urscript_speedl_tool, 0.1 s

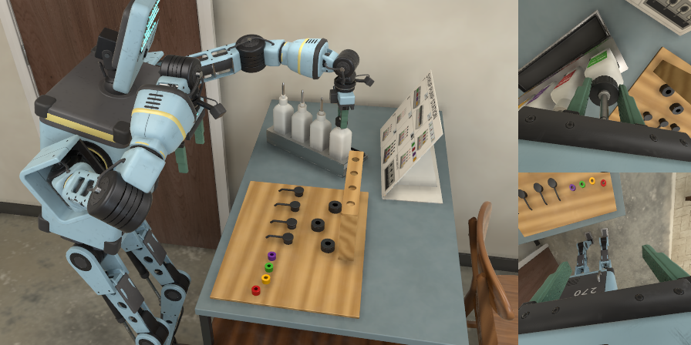R -185 739 1072, 0 100 0, -23 0 -97, 110. L 240 978 1578, -1 100 0, 6 0 -100, 39. Base. Camera 1172, -2 60 80, 100 4 0

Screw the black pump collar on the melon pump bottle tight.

speedl(in_tool([0.000, 0.000, 0.000, 0.00, 0.00, 0.00]), a=5) # right
rq_move(0) # right
speedl(in_tool([-0.001, 0.003, 0.000, -0.04, -0.06, 0.00]), a=5) # left
rq_move(130) # left
set_base([0.000, 0.000, 0.00])
